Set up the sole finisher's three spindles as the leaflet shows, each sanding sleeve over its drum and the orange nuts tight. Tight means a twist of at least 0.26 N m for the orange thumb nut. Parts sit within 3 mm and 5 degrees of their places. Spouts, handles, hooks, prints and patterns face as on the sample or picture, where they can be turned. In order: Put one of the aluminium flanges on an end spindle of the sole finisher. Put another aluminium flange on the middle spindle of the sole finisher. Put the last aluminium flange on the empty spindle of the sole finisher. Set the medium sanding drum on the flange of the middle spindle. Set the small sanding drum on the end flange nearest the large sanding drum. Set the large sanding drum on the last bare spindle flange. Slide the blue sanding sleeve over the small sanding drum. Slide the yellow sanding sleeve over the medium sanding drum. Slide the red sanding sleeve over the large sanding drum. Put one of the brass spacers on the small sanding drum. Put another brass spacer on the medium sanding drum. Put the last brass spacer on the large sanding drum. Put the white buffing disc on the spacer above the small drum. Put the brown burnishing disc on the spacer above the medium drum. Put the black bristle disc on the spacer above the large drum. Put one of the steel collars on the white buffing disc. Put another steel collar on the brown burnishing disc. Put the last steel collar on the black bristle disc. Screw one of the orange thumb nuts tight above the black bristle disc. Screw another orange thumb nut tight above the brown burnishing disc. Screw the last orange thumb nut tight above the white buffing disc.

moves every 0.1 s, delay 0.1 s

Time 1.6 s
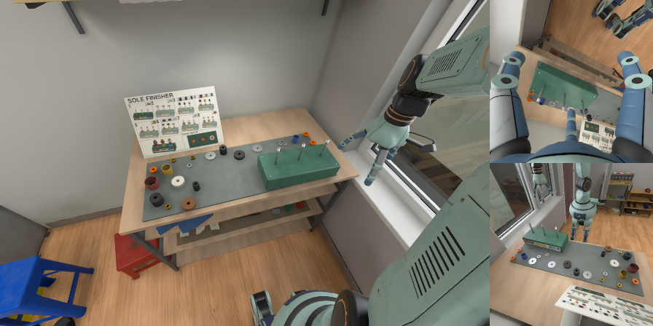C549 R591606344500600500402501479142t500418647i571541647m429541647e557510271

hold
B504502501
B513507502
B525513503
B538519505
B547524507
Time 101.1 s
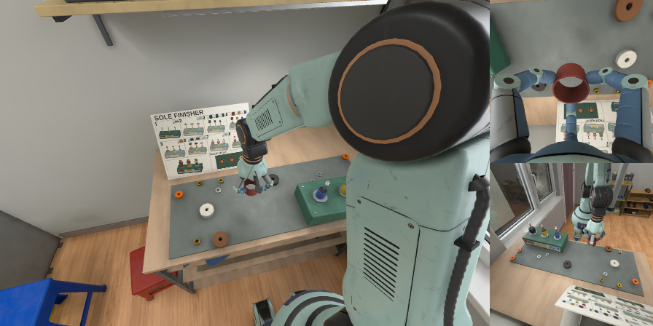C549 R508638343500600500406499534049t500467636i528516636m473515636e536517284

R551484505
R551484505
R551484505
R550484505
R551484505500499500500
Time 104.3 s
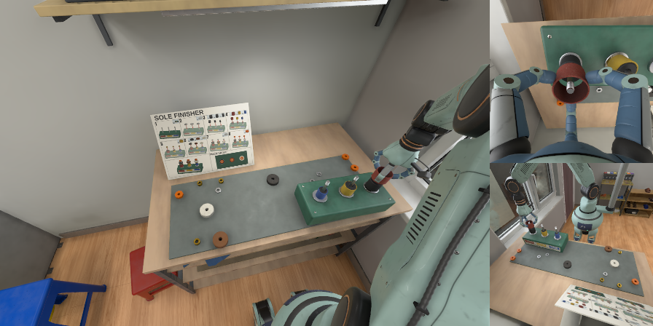C549 R626637354500600500406500533049t500467636i528516636m473515636e580528296

R501509500t500511496i488492495m512492494
R501510500
R500510500t500511496
R499512500
R500514500
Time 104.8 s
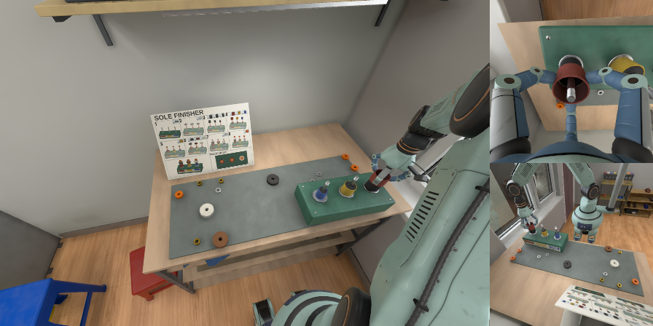C549 R626642354500600500406500533047t500468636i527516636m473515636e581530298

R500518499
R500522499
R500522500
R500519500
R500515499
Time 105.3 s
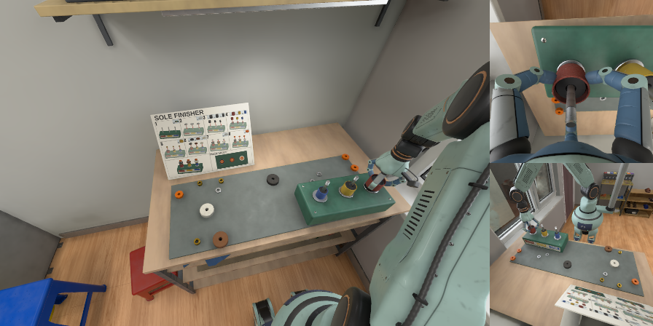C549 R626650354500600500406500533047t500468635i527515636m473515635e583533301

R500511499
R500508500
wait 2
R500508500
R500510500
Rt500510497i487493495m512494495
R500508500t500509497i490495497m509495497
R500504500t500502500i496498500m503498500
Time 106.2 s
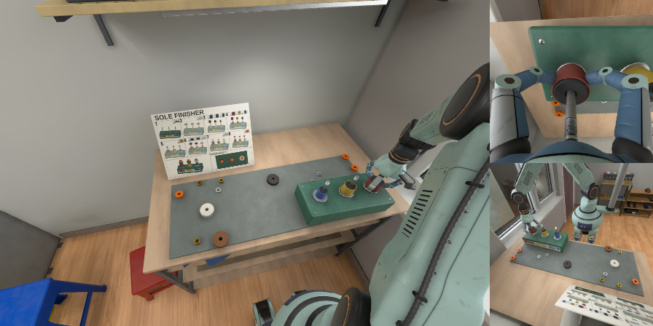C549 R626652355500600500406500533047t500468635i527515634m473515634e585534302

R499500500t500499502i501500502m499500502
R499500500t500496505i502501505m498501505
Rt500495506i504502507m497502507
Rt500492506i506503507m495504507
Rt500495503i504502503m496503503
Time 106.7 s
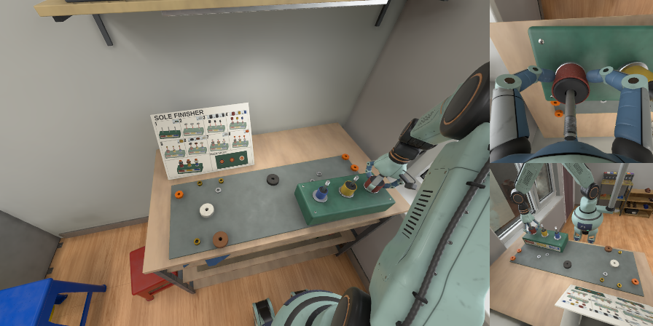C549 R626652354500600500406500533054t500464639i530517639m470516639e584534302

Rt500498501
Ri501501499m498501499
R500498500t500501499
R500490500
R501480500
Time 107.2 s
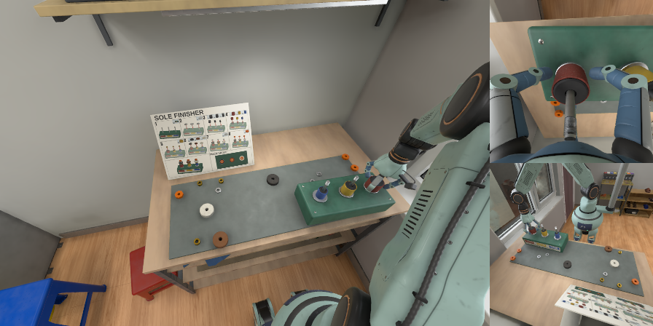C549 R626652354500600500406500533063t500460642i534520642m466519642e584534301

R500469500
R500460500t500502499i495497493m505497493
R498452500t500510494i490494491m510494491
R492450501t500512492i490494492m510494492
R476461503i492495496m508495496
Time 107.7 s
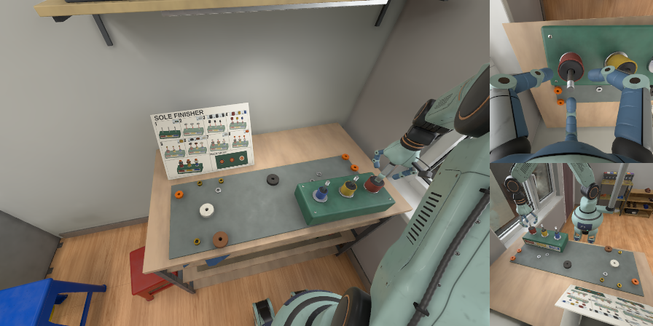C549 R625634354500600500406500533054t500463640i530517637m471517636e579527295

R460477504i498499499m503498499
R450493505t500502499i497498500m503499500
R447507505t500503499i498499500
R447513506t500495502i496498498m504498498
R446513506t500502500i499500500m501499500
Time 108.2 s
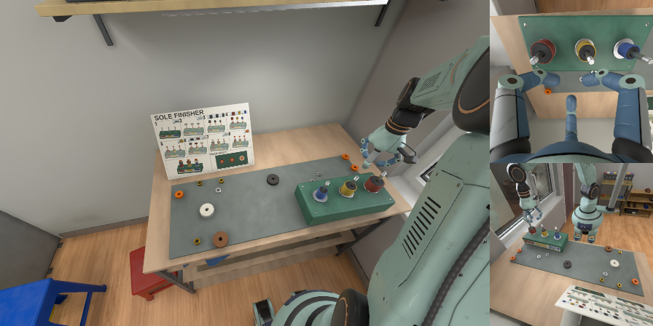C549 R605624356501600500406501533036t500473633i522513633m478513633e567520289

R445513505
R446513505
R446513506t500502499
R447513506
R446513506
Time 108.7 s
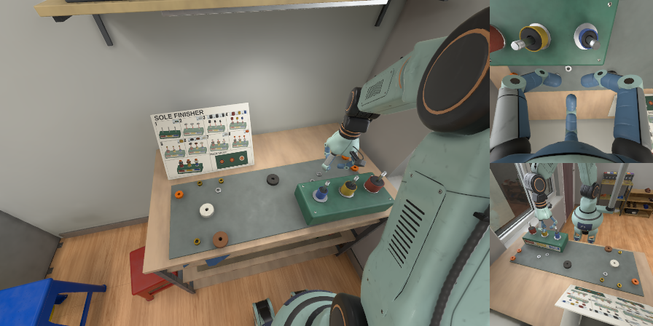C549 R575631359501600500406501533033t500475633i521512633m479512633e557519290

R446512505
R446513505
R447513505
R447513506
R447513506
